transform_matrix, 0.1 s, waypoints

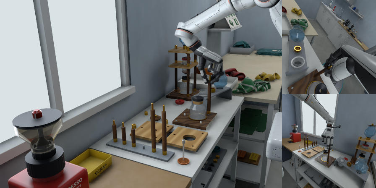R 517 -231 211, 1 -1 -100, -87 -50 0, 6, tips 21 53 176, 35 81 179, 8 79 177, -15 60 80, -31 59 72. Base. Camera 121 1099 593, 50 -81 -31, -86 -51 -5
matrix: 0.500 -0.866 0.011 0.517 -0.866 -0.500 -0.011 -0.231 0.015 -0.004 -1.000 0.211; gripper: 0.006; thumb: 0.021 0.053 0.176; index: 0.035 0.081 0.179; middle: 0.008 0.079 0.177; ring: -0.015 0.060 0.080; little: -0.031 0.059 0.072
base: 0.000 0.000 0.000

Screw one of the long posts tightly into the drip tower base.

matrix: 0.265 -0.964 0.002 0.517 -0.964 -0.265 -0.003 -0.231 0.004 -0.001 -1.000 0.211; gripper: 0.000; thumb: 0.025 0.068 0.171; index: 0.032 0.069 0.174; middle: 0.008 0.075 0.175; ring: -0.015 0.061 0.079; little: -0.030 0.059 0.073
